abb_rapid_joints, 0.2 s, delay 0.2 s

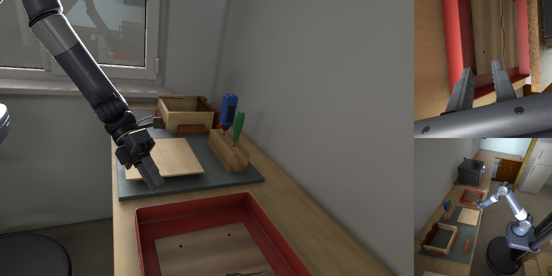R joints 20 56 88 71 -35 53, 584 -315 98, 41 -72 -56, 20 -53 83, 26. Torso joints 591. Base. Camera 502 -755 454, 36 82 -44, 93 -33 14
MoveAbsJ [19.7,56.1,88.1,71.1,-34.8,53.2], vmax, fine, tool0;
g_MoveTo 25.7;
Set_torso [590.8];
Set_base [0.0,0.0,0.0];

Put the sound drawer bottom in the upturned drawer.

MoveAbsJ [23.1,54.4,106.2,20.3,-44.2,88.1], vmax, fine, tool0;
Set_base [0.0,-0.1,0.0];
